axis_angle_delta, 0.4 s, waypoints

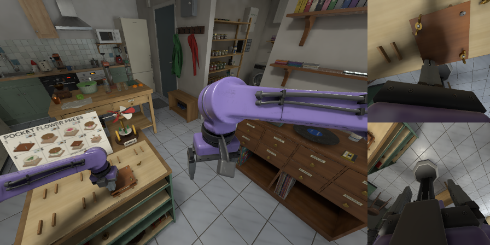R 339 -114 1227, 0 0 -100, 0 -100 0, 94. L 507 283 938, 0 0 -100, 6 -100 0, 2. Camera 137 -12 1538, 81 -11 -57, -14 -99 0

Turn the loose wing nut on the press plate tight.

right position: 0.1 0.0 0.0; rotation: -0.05 0.30 -0.95 0.1
left position: 0.0 0.0 -0.1; rotation: -0.01 0.02 -1.00 0.5; gripper: 1.6
